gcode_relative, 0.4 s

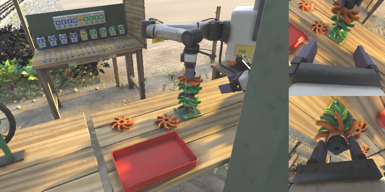R 376 -270 1049, 0 0 -100, 98 20 0, 57. L 443 -85 1050, -17 -85 -50, -98 20 0, 94. Base. Camera 1286 -17 1491, -74 -43 -52, -46 88 -7

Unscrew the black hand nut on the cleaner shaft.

T1 G91 G1 X0.0 Y0.0 Z0.0 A0.0 B0.0 C-48.1 S56.9
